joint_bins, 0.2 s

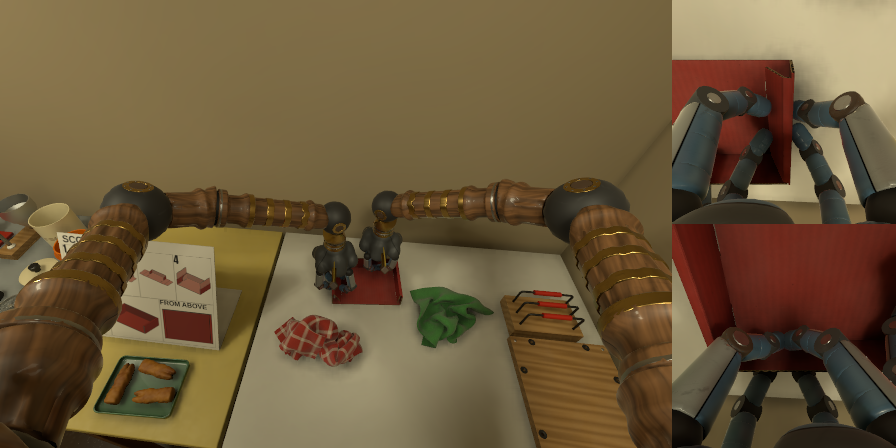R joints 21 82 -119 77 85 -57 12, 751 -81 21, 7 0 -100, 67 74 5, 1, tips 0 -9 177, 10 0 177, -1 12 177, -11 2 178. L joints 25 77 -112 88 76 -68 27, 671 52 28, 0 0 -100, -74 67 0, 32, tips 0 22 177, 31 -2 176, 2 -30 175, -19 3 175. Torso joints 478. Base. Camera 117 7 863, 69 5 -72, 8 -100 0

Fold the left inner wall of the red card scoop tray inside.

128 128 128 128 128 128 128 0 128 128 128 128 128 128 128 128 128 128 128 128 128 128 128 128 128 128 128 1 128 120 122 121 128 123 128 135 122 136 127 121 128 128 128 128
